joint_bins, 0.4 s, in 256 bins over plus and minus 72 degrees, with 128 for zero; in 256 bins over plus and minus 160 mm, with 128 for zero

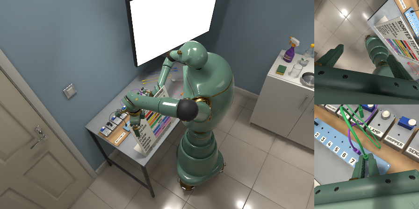R joints 45 49 -92 104 14 -56 98, 444 -212 61, 65 12 -75, 19 -98 1, 11. L joints -9 145 20 113 164 -84 55, 377 288 500, 0 0 -100, 0 -100 0, 110. Torso joints 416. Base. Camera 162 963 1487, 9 -63 -77, -99 -3 -10

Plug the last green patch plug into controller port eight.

127 127 128 127 127 129 128 1 128 128 128 128 128 128 128 255 128 128 128 128
